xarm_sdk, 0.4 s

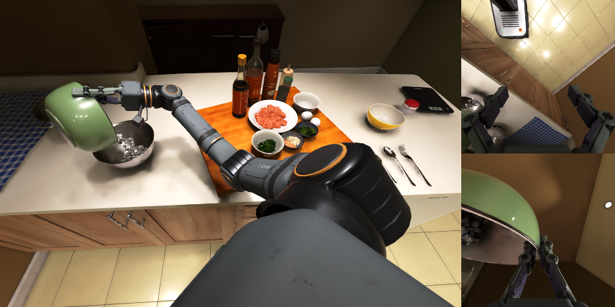R 685 -106 336, 44 86 27, -36 -11 93, 6. L 404 338 379, 0 0 -100, 0 100 0, 106. Camera 107 -55 639, 41 -45 -79, -74 -67 0
right.set_servo_cartesian([685.0, -106.1, 335.9, 73.5, 15.1, 148.4])
right.set_gripper_position(44)
left.set_servo_cartesian([403.5, 337.5, 379.0, -180.0, -0.2, 180.0])
left.set_gripper_position(850)

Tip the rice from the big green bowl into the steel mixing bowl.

right.set_servo_cartesian([687.7, -136.9, 333.1, 64.9, 8.8, 145.6])
right.set_gripper_position(3)
left.set_servo_cartesian([402.4, 338.0, 379.3, -180.0, 0.0, 180.0])
